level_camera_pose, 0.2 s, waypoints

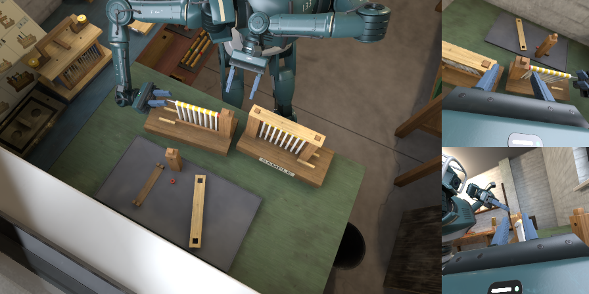R -177 877 546, 83 -47 -29, -32 2 -95, 28. L 73 807 527, -25 66 -71, -95 -2 32, 68. Base. Camera 1907, 1 92 38, 100 -1 0
R456719386583453471468502405028 L518702382475566429405498532068 B500500500

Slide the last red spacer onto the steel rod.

R452711386588464470468502405028
